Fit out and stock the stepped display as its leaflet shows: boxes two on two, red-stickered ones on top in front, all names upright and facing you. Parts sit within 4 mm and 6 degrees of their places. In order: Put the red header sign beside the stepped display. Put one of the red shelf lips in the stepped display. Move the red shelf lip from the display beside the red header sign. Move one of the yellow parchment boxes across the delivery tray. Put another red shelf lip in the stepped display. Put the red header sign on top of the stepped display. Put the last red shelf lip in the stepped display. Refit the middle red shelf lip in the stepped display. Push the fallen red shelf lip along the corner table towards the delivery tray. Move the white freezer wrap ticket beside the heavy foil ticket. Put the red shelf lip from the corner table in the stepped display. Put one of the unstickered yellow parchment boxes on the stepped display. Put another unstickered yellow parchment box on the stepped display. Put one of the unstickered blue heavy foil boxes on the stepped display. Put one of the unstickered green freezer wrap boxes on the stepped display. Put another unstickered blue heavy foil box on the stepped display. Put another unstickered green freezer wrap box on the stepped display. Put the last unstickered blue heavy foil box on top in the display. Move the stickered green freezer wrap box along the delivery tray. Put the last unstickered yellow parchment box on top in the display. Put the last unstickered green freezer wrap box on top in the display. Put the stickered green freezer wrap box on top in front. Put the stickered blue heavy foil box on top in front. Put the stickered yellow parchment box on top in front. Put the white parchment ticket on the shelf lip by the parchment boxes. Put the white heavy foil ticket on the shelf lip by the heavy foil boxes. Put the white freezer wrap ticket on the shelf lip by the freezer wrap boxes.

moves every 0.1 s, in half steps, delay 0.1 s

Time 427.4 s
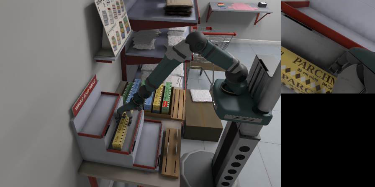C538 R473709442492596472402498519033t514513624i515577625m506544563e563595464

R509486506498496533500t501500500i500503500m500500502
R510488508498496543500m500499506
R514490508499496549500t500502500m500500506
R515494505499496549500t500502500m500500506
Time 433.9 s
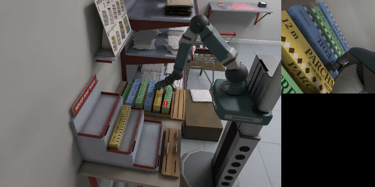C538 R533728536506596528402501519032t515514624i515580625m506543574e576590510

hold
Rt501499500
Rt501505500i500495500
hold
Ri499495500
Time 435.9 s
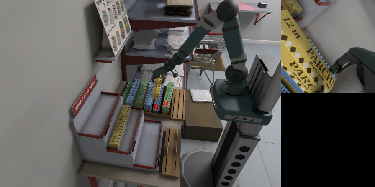C538 R525688517500598520401498514025t515519624i515575626m506544563e604566486

R437454412483500509500
R436464408481500510500
R435470404481500510500
R438476400479500508500
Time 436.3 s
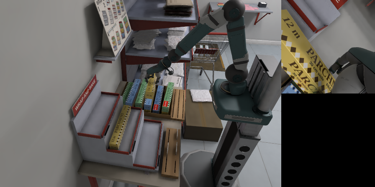C538 R513679500495600508401494514026t515519624i515575626m506545563e604565481

R442482397479500508500
R446486396479500508500
R449490394479500508500
R453494391477500508500
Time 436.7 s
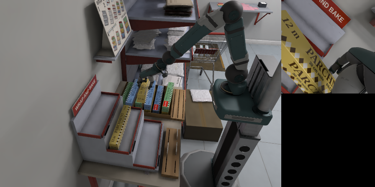C538 R501675480490599494402491515026t515519624i515575626m506546563e599566477

R457498390477500506500
R463506391478500504500
R469516398480500504500
R479530422485500505500
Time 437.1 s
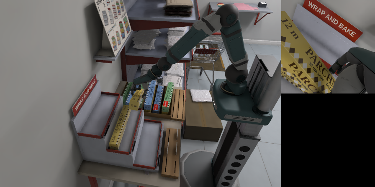C538 R493675458486597480402490517026t515519624i515575626m506546563e593570472

R489536451491500504500
R496524476494500501500
R498510490
hold
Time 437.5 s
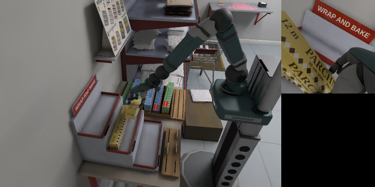C538 R490681449485595474402489517026t515519624i515575626m506546563e588572470

hold
R499518496
R499536492498498502500
R497546493
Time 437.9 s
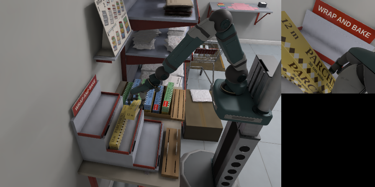C538 R490684448485595474402489517026t514519624i515575626m506546563e585574469

R497546493
R495548485496500501500
R491552473494500499500
R488560468493500497500
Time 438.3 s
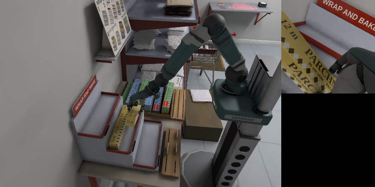C538 R489694446484595472402489517026t514519624i515575626m506546563e578579467

R486566470493500497500
R490562478
R493550485496502501500
R499528494
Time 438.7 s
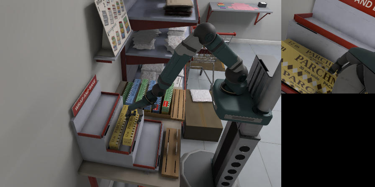C538 R486707440486594469402491518026t514519624i515575626m506546563e569588464

R500510498
R500500500500500500500
hold
Rt501510499i502490498
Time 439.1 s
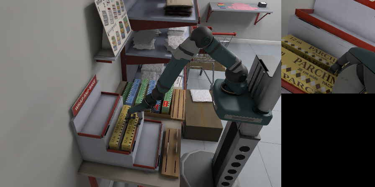C538 R486709440485594469402491518026t514519624i515575626m506546563e568589463

R504498499t500503500i500497500
R506498499t500499500i500501500
Rt500497500i500503500
R504498497498500502500t500495500i500503500
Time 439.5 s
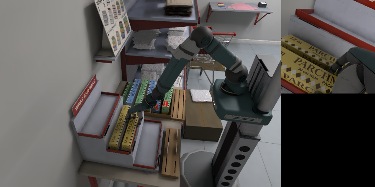C538 R487709439485594468402491518029t514517624i515578626m506546563e568589463

R504492499498500511500t500497500
R502486500498498521500
R504486501498496531500
R504492499497496537500
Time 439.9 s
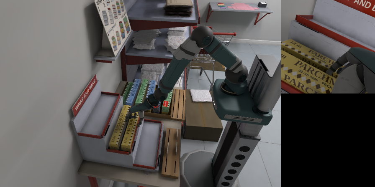C538 R487707439473591467404478517033t514515624i514580626m506546563e569589463

R494496501497498525500m500499503
R484500503500500510500m500499506
R484500503t501499500
R492500501m500500506
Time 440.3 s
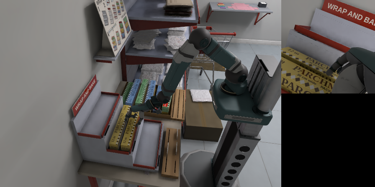C538 R484706440464587466407467517033t515514624i515580626m506544568e566591463

Rm500499504
hold
Rt500501500
hold
R500498500t500500501i500501499m500500501
R507478503498502498500m500500502
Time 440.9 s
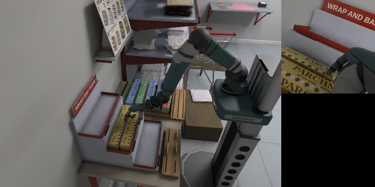C538 R484706440464587466407467517033t515513624i515580626m506543572e566591463

R516458507495504495500t500499500
R517450525485516485500
R514456542476526472500m500500501
R506468554473534466500
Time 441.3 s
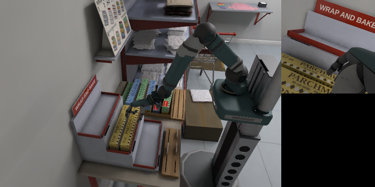C538 R487697444469587461407480529035t515512624i515581625m506543574e574583466

R503482560473536464500
R501490561475538466500
R502494563475540466500
R502496565478542468500
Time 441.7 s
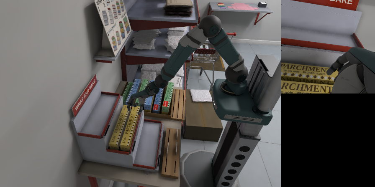C538 R488694455478585452417510555035t515512624i515581625m506543574e578579472

R504498564478542468500
R504500564480544469500
R506500566480544469500
R506502566482546471500
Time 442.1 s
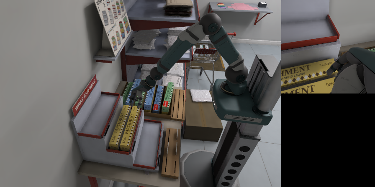C538 R489694468480581445443536574035t515512624i515581625m506543574e579578476

R508502564482546471500
R510502565484546470500
R512502565484548470500
R514504564487548472500
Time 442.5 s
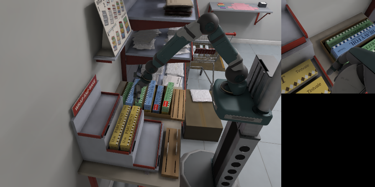C538 R491695480478579442480554582035t515512624i515581625m506543574e577579481

R516504564487548472500
R516506564489548472500
R518506562491548471500
R518506562491548471500
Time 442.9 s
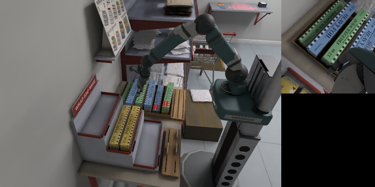C538 R494696493473579444520561577035t515512624i515581625m506543574e575582486

R520506561492550471500
R521506559495550472500
R523508559495550472500
R525508558496548470500
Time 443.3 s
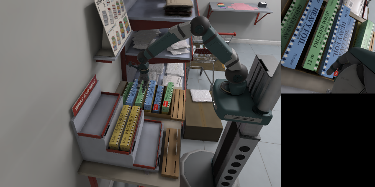C538 R499697506471582451557556560035t515512624i515581625m506543574e571587492

R525508558498548470500
R525510556498548470500
R526512554500548467500
R528514554502548467500
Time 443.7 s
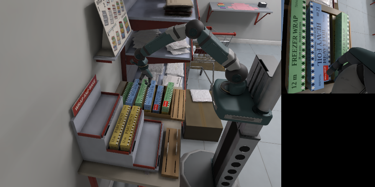C538 R505699519474588460585541534035t515512624i515581625m506543574e567594500

R531514555502548467500
R533518555504546467500
R532524553504544465500
R532536551506542464500
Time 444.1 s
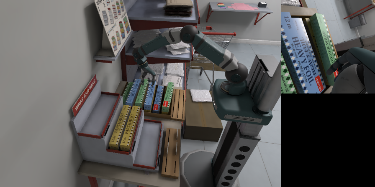C538 R512703531484594469598518503035t515512624i515581625m506543574e563605508

R529546547506540466500
R522552532504528477500
R511548516504514487500
R503530504
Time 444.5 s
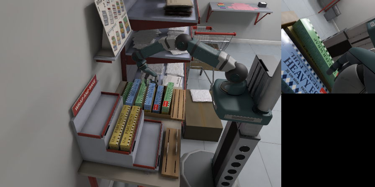C538 R517713539495597474599500483035t515512624i515581625m506543574e560619515

hold
R500500500500500500500
hold
hold
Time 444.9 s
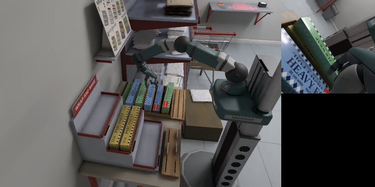C538 R517714539496597475598500482035t515512624i515581625m506543574e559621515

R500516498
R500532498
R498544500
R498544500
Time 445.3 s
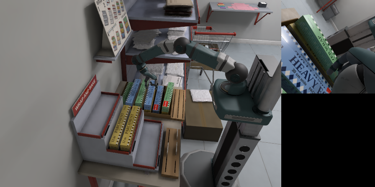C538 R517720539496597475598499482035t515512624i515581625m506543574e558625516

R500538500
R502528500
R506514499
R510506498t500501500
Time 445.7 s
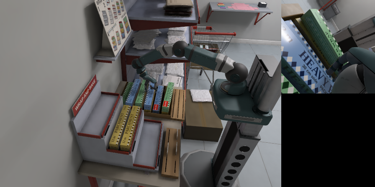C538 R517726539496597474598500482035t515512624i515581625m506543574e557629516

R508510499
R502518500
R498514500t501502500
hold
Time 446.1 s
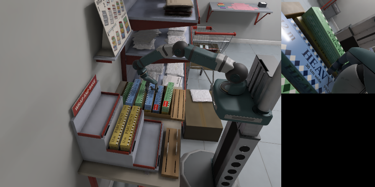C538 R518728539496597474598500482035t515512624i515581625m506543574e557630517

hold
Ri500495501
Rt499500500
Rt499500500i501495500
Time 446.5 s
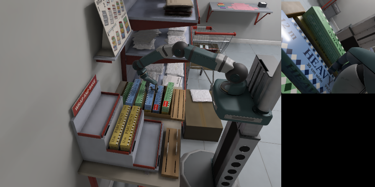C538 R518728539496597475598500482033t515512624i515578626m506543574e557629516

Rt500499500i501494500
Rt501500500i500494500
Ri500495500
Rt500501500i500494500
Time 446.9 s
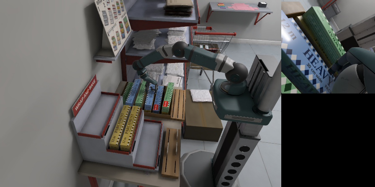C538 R518728538496597475598500482031t515512624i515571626m506543574e557629516

Rt500505500i501495499
Rt500511499i501491498m500500497
Rt501515498i502487496
R500496500m500500497
R500476500t500515498i501486497m500500497
R503452495500498502500t500515498m500500497
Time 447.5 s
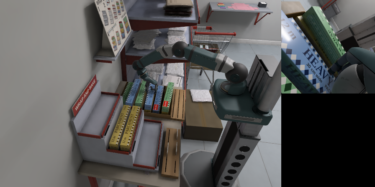C538 R518728538496597474598500482028t515514624i516570625m506543571e558628516

R514428477502494510500m500500497
R528418452503488516500
R539426427505480526500m500500497
R543446415504470532500
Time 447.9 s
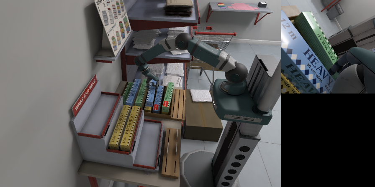C538 R521714532489596476599508488028t515514624i515570625m506544567e564604509

R533462414500462535500m500500497
R520470421498456535500
R507476431498452533500
R501480439497452529500m500501498
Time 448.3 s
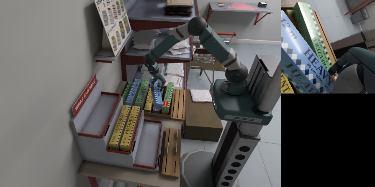C538 R526706514472592471593533516028t515514624i515570625m507544564e575584497

R496484444497450527500
R492486447499450527500
R488488449499448525500
R487488452501448524500
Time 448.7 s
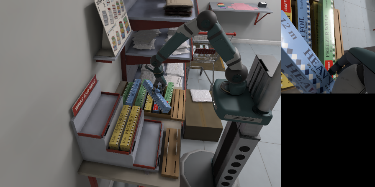C538 R525703502467585459573551546028t515514624i515570626m507545562e581578489

R485488454501448524500
R485490454502448524500
R483490452504448522500
R483492452504448522500
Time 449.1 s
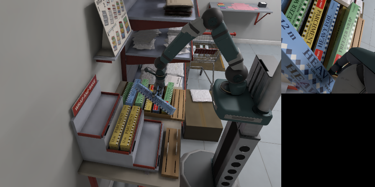C538 R522701491471580448541560569028t515514624i515570626m507545562e585574484

R483492452506448521500
R483492452506448521500
R484494450508448521500
R484494450508448523500
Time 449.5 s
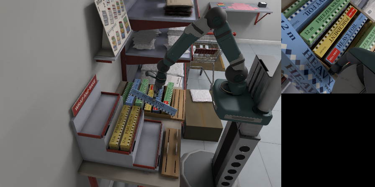C538 R518699481480579442504560580028t515514624i515571626m507545562e587573480

R484496450510448522500
R483494450512448522500
R484496450512448520500
R484496448514450520500
